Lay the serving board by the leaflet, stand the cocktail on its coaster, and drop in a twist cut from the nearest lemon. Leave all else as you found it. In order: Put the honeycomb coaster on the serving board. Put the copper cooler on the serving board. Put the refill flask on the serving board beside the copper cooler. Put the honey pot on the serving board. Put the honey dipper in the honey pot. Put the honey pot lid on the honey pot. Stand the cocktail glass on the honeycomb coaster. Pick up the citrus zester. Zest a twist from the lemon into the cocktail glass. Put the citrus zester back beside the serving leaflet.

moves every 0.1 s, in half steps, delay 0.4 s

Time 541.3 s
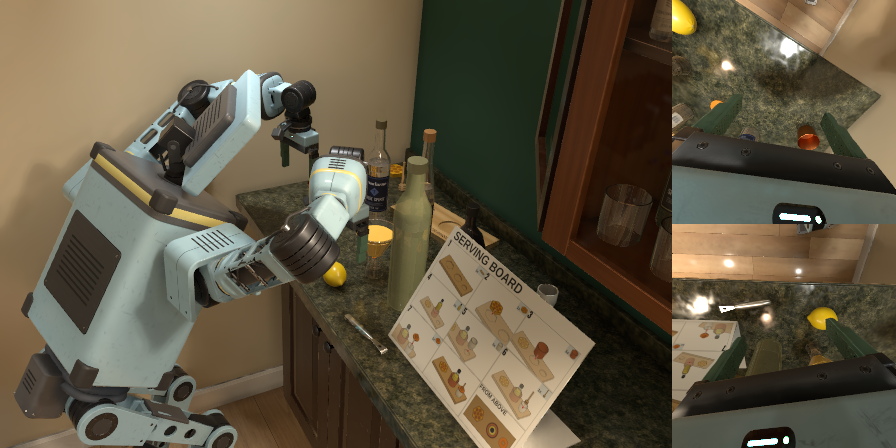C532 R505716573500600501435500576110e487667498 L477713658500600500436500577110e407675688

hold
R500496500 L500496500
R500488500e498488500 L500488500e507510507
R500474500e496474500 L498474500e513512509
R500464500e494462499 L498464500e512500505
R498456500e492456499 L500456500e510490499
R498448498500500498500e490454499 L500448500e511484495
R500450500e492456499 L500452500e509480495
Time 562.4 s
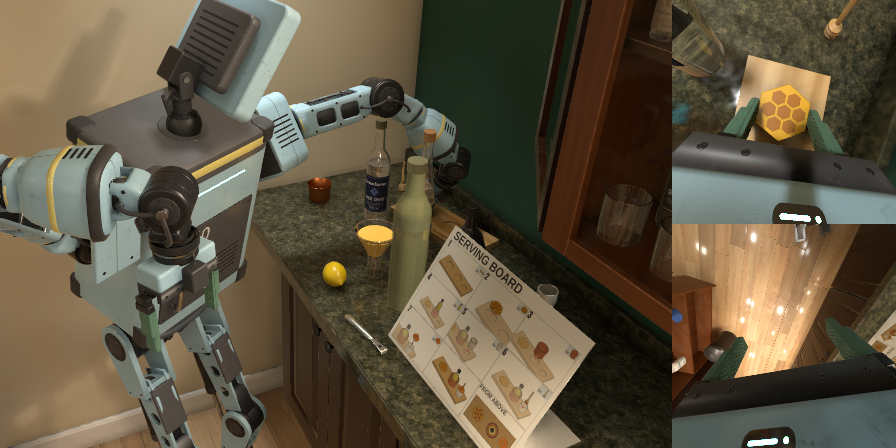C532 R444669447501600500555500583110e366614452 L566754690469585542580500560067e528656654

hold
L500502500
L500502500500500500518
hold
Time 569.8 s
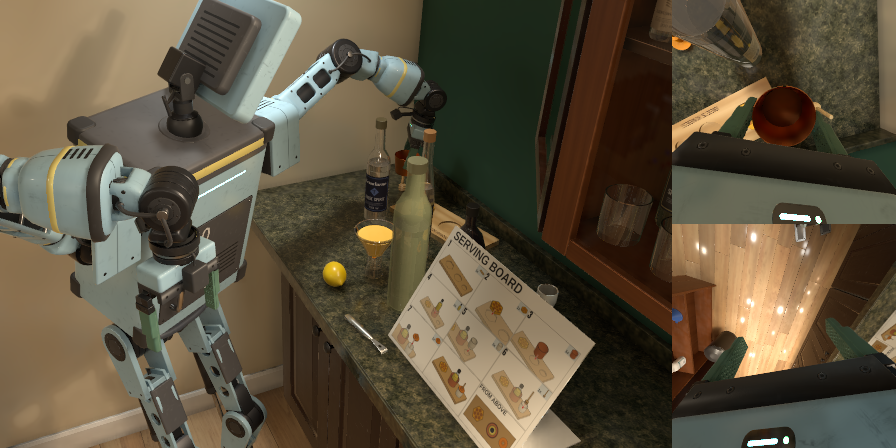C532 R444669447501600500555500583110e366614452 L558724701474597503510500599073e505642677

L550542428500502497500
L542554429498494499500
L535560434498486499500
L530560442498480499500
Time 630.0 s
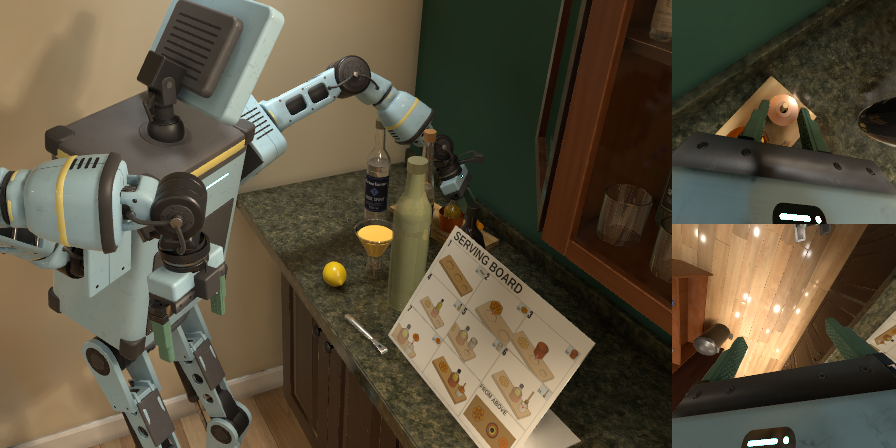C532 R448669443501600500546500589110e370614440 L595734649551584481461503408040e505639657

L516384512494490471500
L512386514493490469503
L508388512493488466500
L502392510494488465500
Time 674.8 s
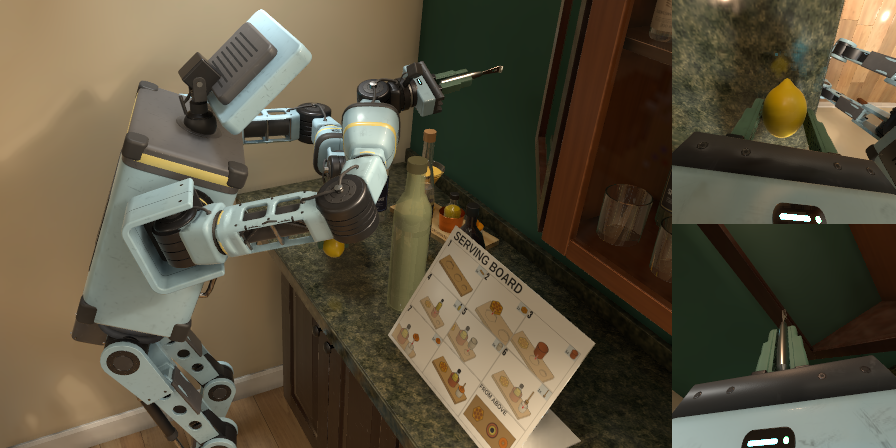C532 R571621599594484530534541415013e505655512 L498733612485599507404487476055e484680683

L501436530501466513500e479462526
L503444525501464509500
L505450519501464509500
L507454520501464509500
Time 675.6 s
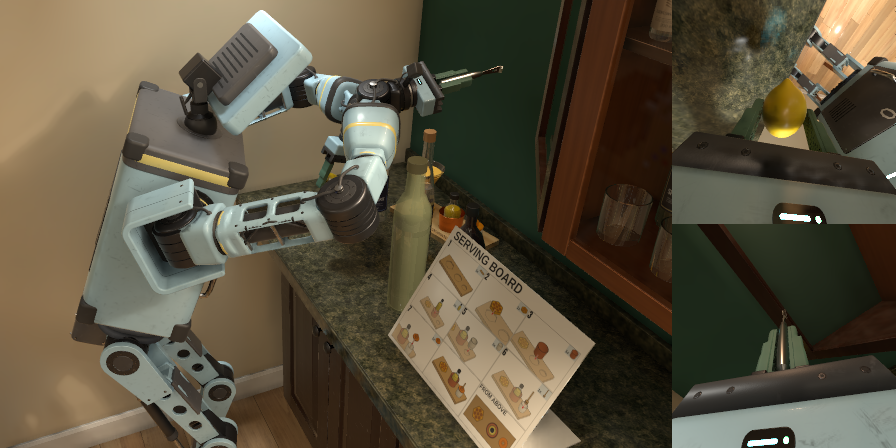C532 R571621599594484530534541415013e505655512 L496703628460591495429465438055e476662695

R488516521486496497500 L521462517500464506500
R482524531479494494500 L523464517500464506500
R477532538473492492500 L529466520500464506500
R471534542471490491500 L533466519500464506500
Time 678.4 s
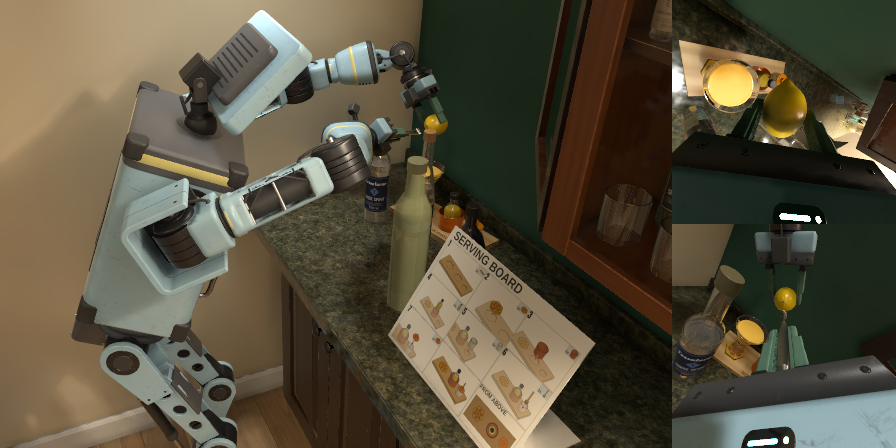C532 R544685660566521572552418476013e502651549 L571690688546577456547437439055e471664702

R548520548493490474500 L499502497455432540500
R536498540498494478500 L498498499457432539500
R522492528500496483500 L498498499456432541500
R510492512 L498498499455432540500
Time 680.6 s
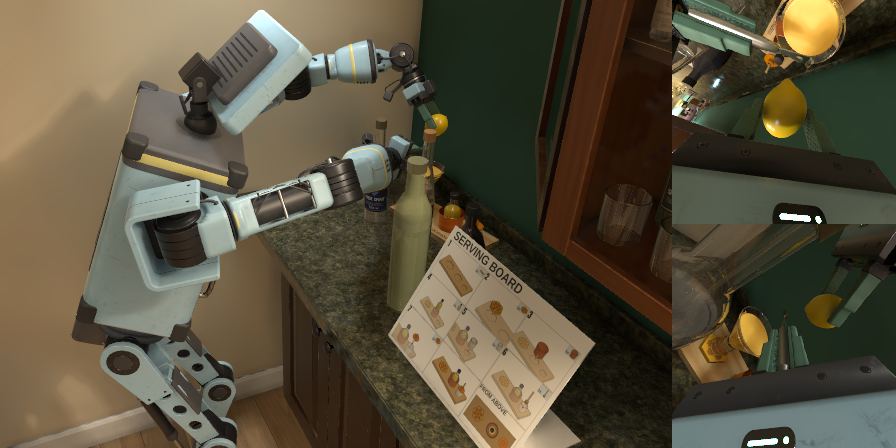C532 R558701677558518579529404500013e501671564 L571690688547577456548520586055e470660702

R503472499
R505480498
R505488498
R505488498 L500498500503504499500
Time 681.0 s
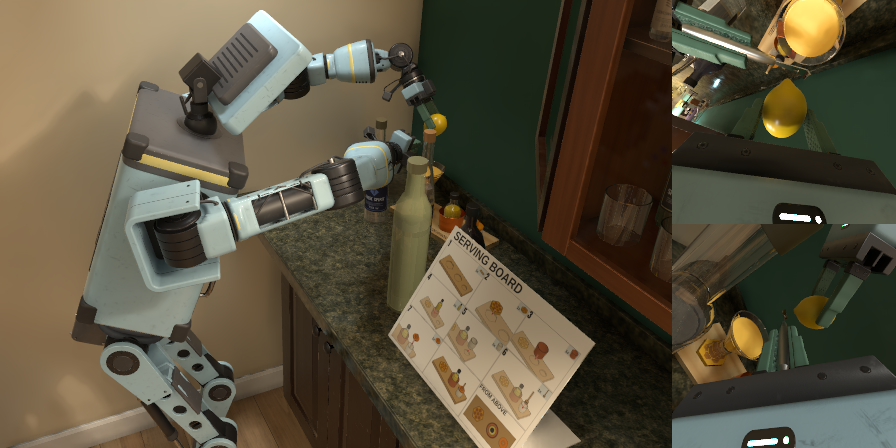C532 R558696677557517580533406497013e501668563 L570690688547577456548520586055e469660703

R504490500 L500500500510516491500
R506494502 L499502502520530482500
R506498507 L499506504532546474500
R506496507 L499506502539558466500
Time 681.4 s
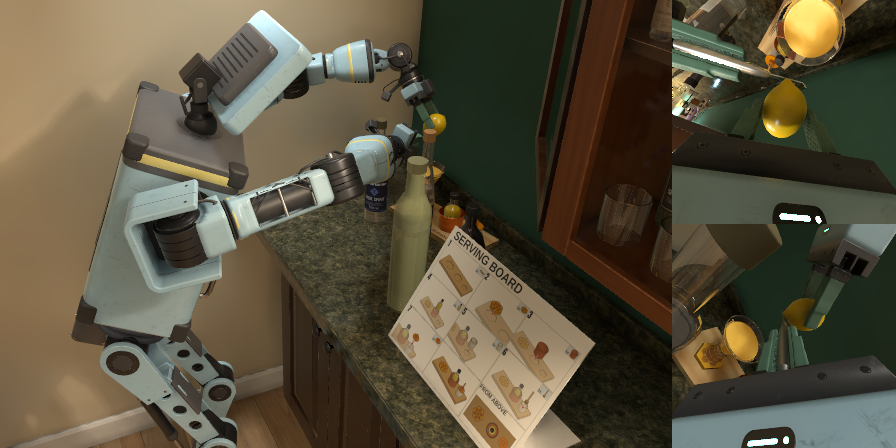C532 R559692677556518581535406497013e501665563 L570690688547577456548519585055e469660703

R507496505 L499506502542562463500
R507494503 L499506502542562463500
R506494502 L500506500543564465500
R504494500 L500506500543564465500
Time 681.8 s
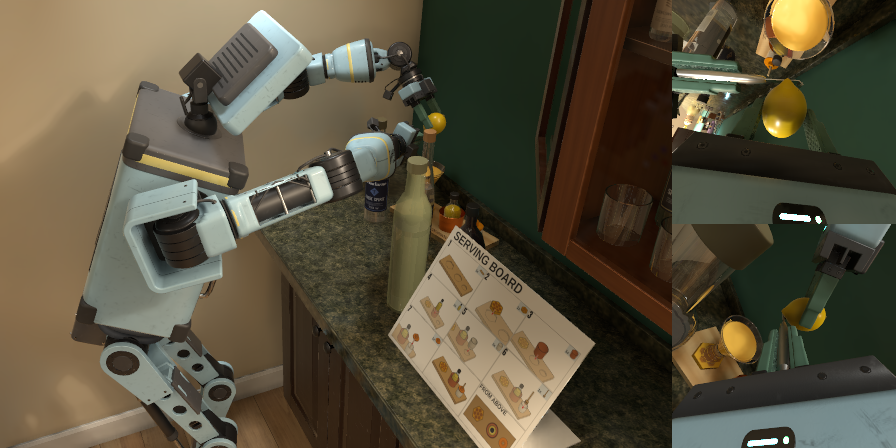C532 R560692678556518581535406497013e500666564 L570689688547576456571497570055e468661704

R504494495 L500506500542564463500
R503494493 L501506503542564463500
R498492493 L499504502541562464500
R497492492 L500504500542564463500
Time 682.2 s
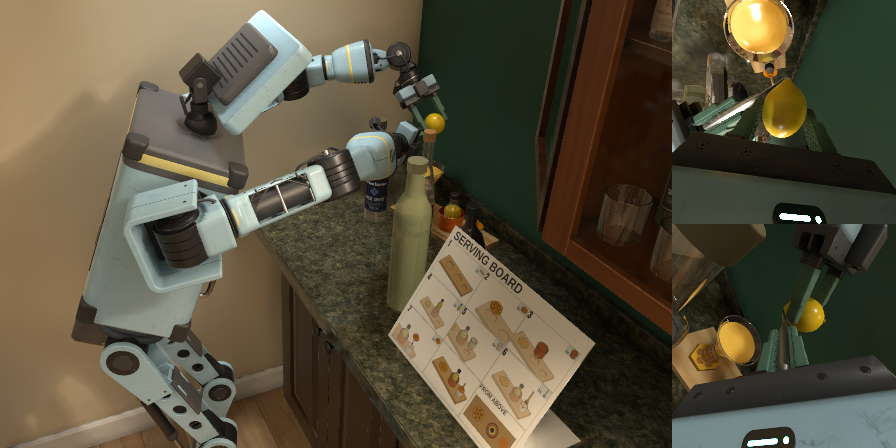C532 R561691678556518580535406497013e499666566 L570689688547577456588460524055e469662704

R495494492 L500506500542564463500
R494496493 L499506502544564463500
R493496495 L499506502543562465500
R493496497 L499506502541564464500
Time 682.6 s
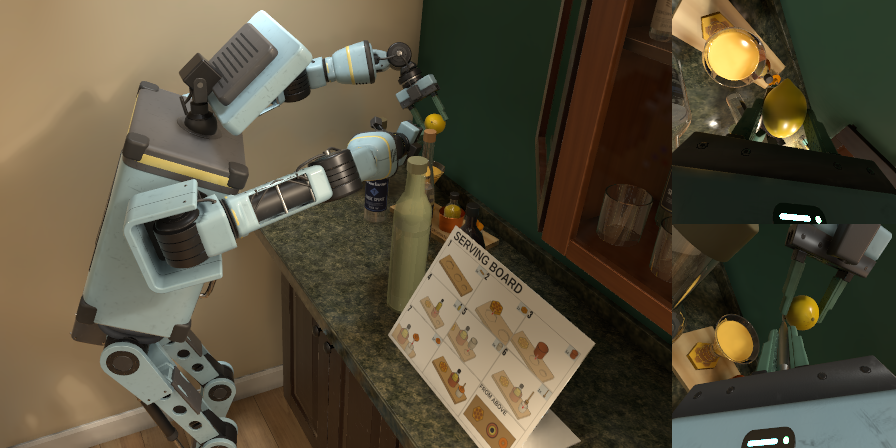C532 R562690677556518581535406497013e500665564 L570689688547576456572438469055e469664704

R494496500 L500504500541564464500
R497498503 L500504500542562463500
R499498504 L500506500542564463500
R500500506 L499506502542564463500e502500501
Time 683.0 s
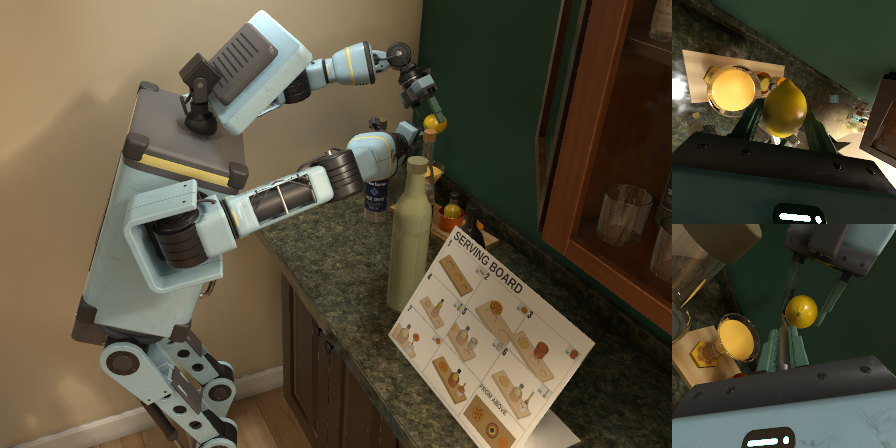C532 R560690676556518581535406497013e501664562 L570690688547577456527440425055e469665704

R502498507 L499506502541562464500
R502498505 L499504502541562464500
R504500506 L499508502544564463500
R505496504 L499506502544564463500
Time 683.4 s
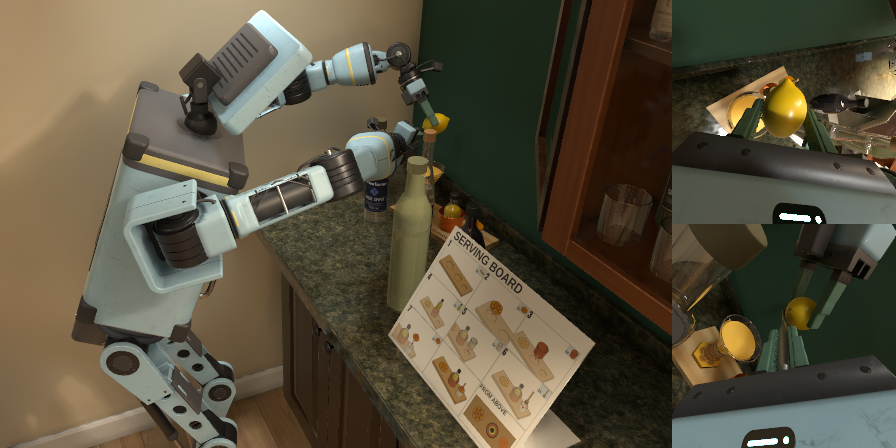C532 R559690676556518581535406497013e501664563 L570690688547576456472465410055e469666704

R506496502 L500504500541564464500
R507494498 L499504502541562464500
R508496497 L499506502542562463500
R506496496 L499506502542564463500
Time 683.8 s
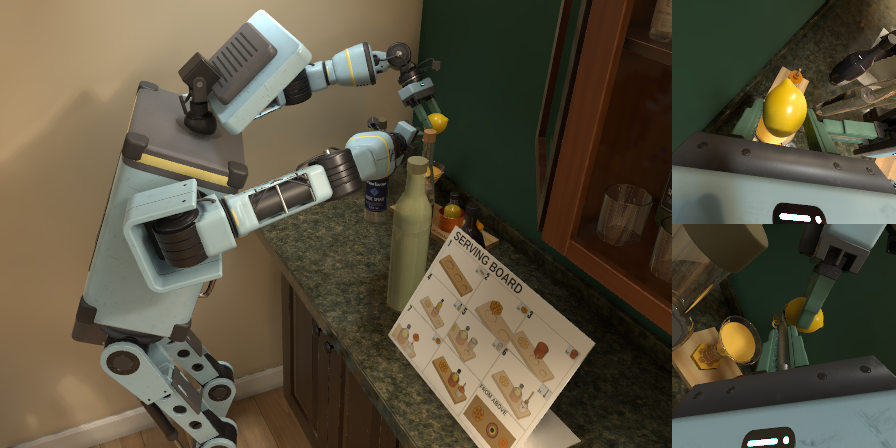C532 R560691678556518581535406497013e500665565 L570690688547577456428504431055e469666704

R503496493 L501506503541564464500
R499494491 L502504501541562464500
R495494490 L500506500541562464500
R495496492 L497506501543562465500
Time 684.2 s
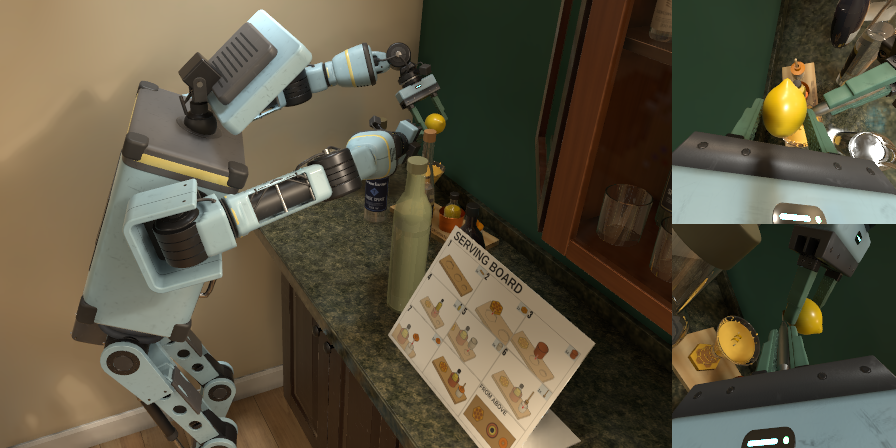C532 R561690678556518581535406497013e500665565 L570689688547576456412542477055e470668704

R494496493 L499506502544564463500
R494496493 L499506502537556469500
L499506502522532483500
R498500499
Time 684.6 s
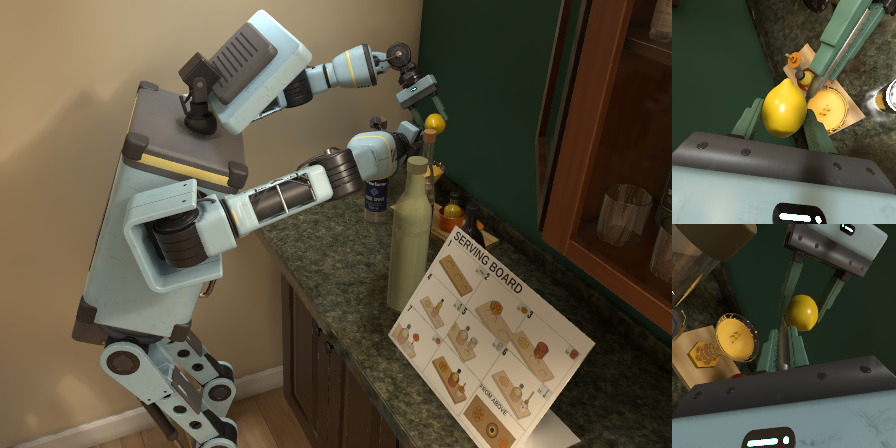C532 R561690676556518581535406497013e501664562 L570689688547576456429563533055e470668704

R495512502
R489530506
R482554513
R478560517
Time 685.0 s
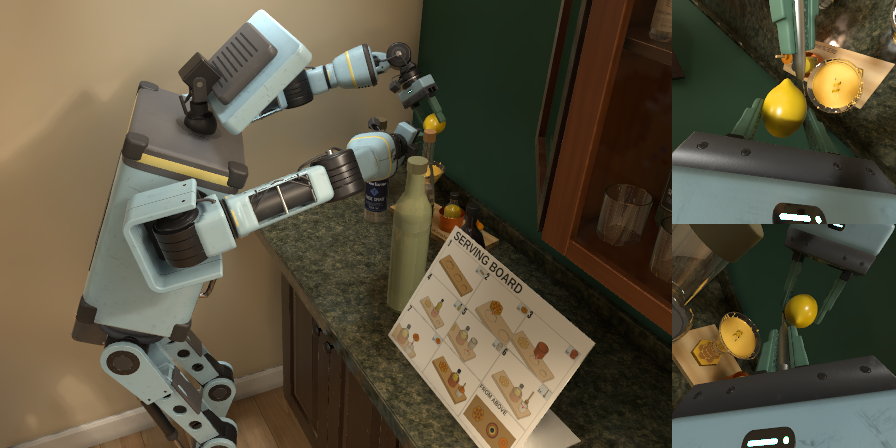C532 R560690675556518581535406497013e501664561 L570689688547576456457563564055e470669704

R487536512
L500498500
hold
hold
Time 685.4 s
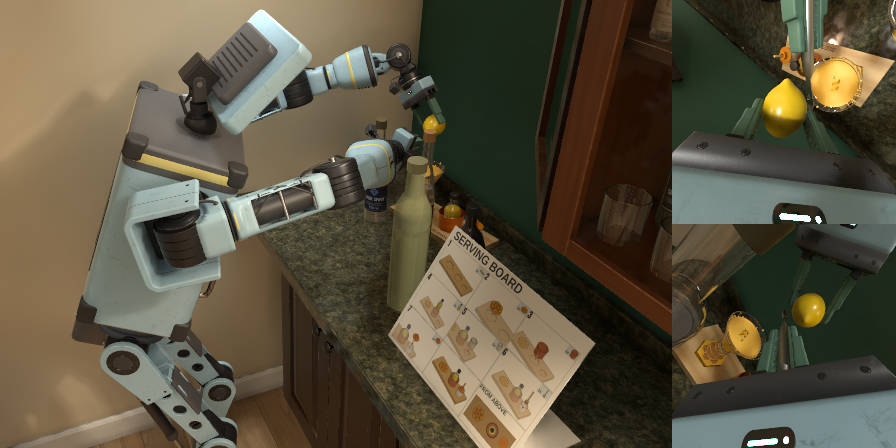C532 R558698677557517581534406496013e502672562 L570690688547577456457563565055e470669704

hold
R485504488500504506500 L500500500484476513500
R469504475499508515500 L500500500470454527500
R458498458500512522500 L498498499464446531500
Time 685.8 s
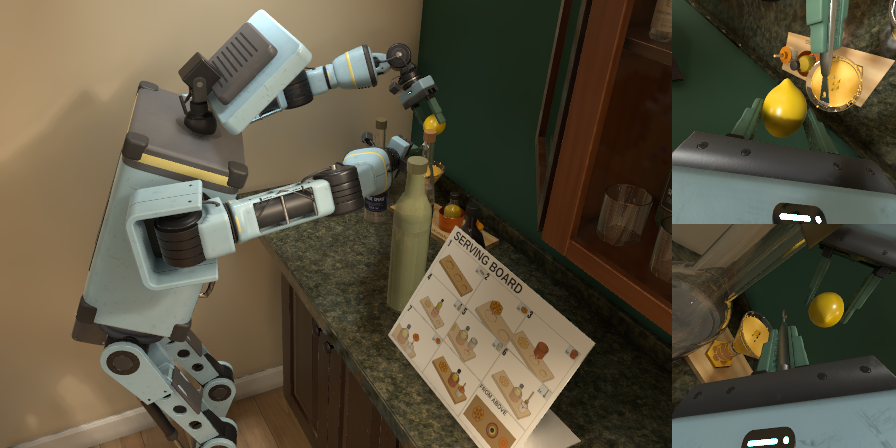C532 R557701677557517581534406496013e502673563 L570690688547577456457563565055e470669704

R454488448503516525500 L499496497465446530500
R459468444509520527500e509456454 L500498500464446531500
R468448445514522525500e507460453 L500500500464446531500
R479432447519524522500 L500500500464446531500e499490502
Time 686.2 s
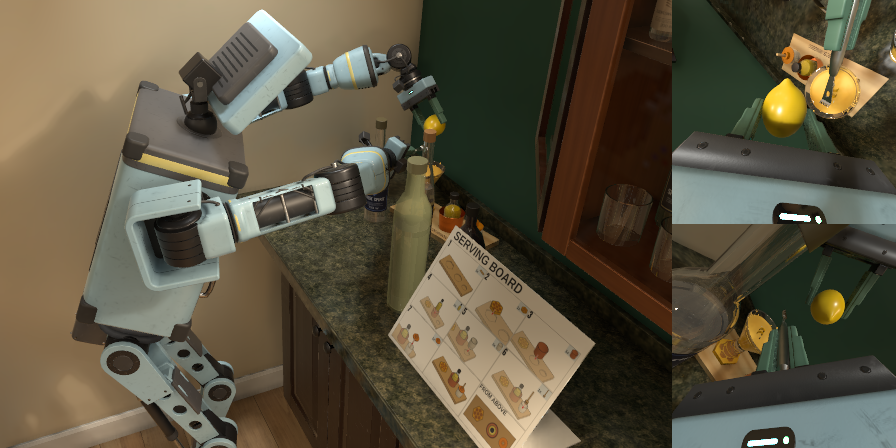C532 R552702674558521578540409495013e503667558 L570690688546577456436563544055e470669704

R489424451523524517500 L500500500464446531500
R496418454527522514500 L499496502464444531500
R503420454529522513500 L500500500464446531500
R505422453530520511500 L500498500464446531500
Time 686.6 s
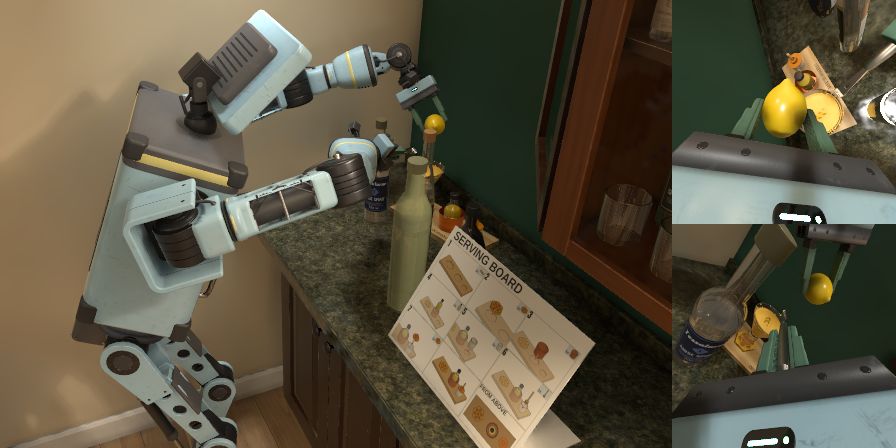C532 R544694662565527571555419480013e505658548 L570690688547577456414551497055e470668704

R506424451531520510500 L497500497469450531500
R508428452533518508500 L490496481484470524500
R508432452533518508500 L478494462497492518500
R510438452533516508500 L465490440507506520500
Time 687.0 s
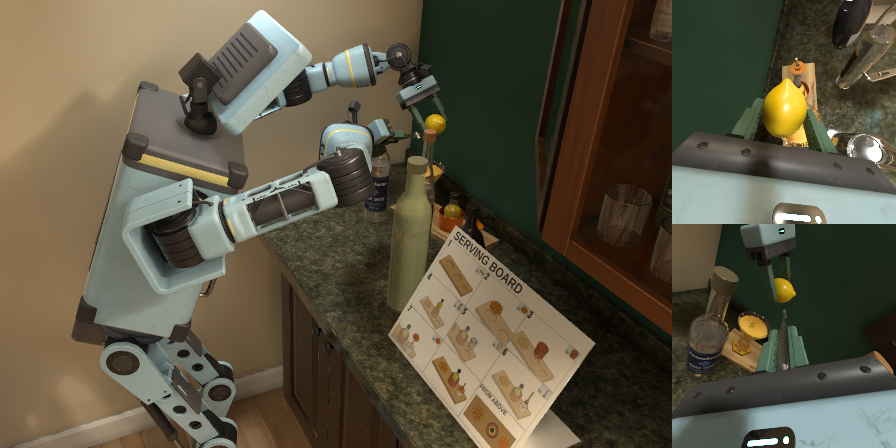C532 R543677651574521564558432455013e505654539 L570690688547577456416522450055e470667704

R513442454534514507500 L453492426512510524500
R517446455536512507500 L444492417516512525500
R521452457536512507500 L438498416519512522500
R527454457536512507500 L431504416521518519500
